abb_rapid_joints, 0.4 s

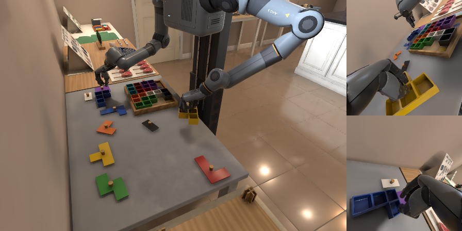R joints -12 14 -18 102 -30 -82 85, 440 -327 92, 2 -3 -100, 43 -90 4, 15, tips 16 31 123, 25 63 125, 6 62 125, -13 41 67. L joints -38 74 -38 128 -27 -11 55, 247 209 104, 7 -5 -100, -73 68 -9, 0, tips 17 -38 123, 24 -54 125, 6 -54 124, -13 -42 58. Torso joints 888. Base. Camera 801 772 674, -50 -62 -61, -77 63 0
T_ROB_R: MoveAbsJ [-11.7,13.6,-18.2,102.5,-29.7,-82.5,85.3], vmax, fine, tool0;
T_ROB_R: g_MoveTo 14.9;
T_ROB_R: Set_thumb [16.3,31.2,123.5];
T_ROB_R: Set_index [24.9,62.9,125.0];
T_ROB_R: Set_middle [5.6,62.4,124.9];
T_ROB_R: Set_ring [-13.1,40.6,66.9];
T_ROB_L: MoveAbsJ [-37.9,74.3,-38.4,127.5,-26.8,-11.1,54.8], vmax, fine, tool0;
T_ROB_L: g_MoveTo 0.0;
T_ROB_L: Set_thumb [16.9,-37.6,122.7];
T_ROB_L: Set_index [24.1,-54.0,124.8];
T_ROB_L: Set_middle [5.6,-53.7,123.8];
T_ROB_L: Set_ring [-13.4,-41.5,57.7];
Set_torso [888.0];
Set_base [0.0,0.0,0.0];

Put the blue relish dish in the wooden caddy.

T_ROB_R: MoveAbsJ [3.4,11.7,-19.5,84.5,-25.3,-98.4,109.6], vmax, fine, tool0;
T_ROB_R: g_MoveTo 15.0;
T_ROB_R: Set_thumb [16.3,31.3,123.5];
T_ROB_R: Set_index [24.4,62.6,125.0];
T_ROB_R: Set_middle [5.6,62.5,124.9];
T_ROB_R: Set_ring [-13.2,40.6,66.6];
T_ROB_L: MoveAbsJ [0.1,77.2,-75.4,131.2,-11.0,-15.4,35.9], vmax, fine, tool0;
T_ROB_L: g_MoveTo 0.2;
T_ROB_L: Set_thumb [21.0,-67.2,108.6];
T_ROB_L: Set_index [23.1,-37.0,117.3];
T_ROB_L: Set_middle [5.6,-40.4,116.0];
T_ROB_L: Set_ring [-13.3,-41.6,57.5];
Set_base [0.0,0.1,0.0];
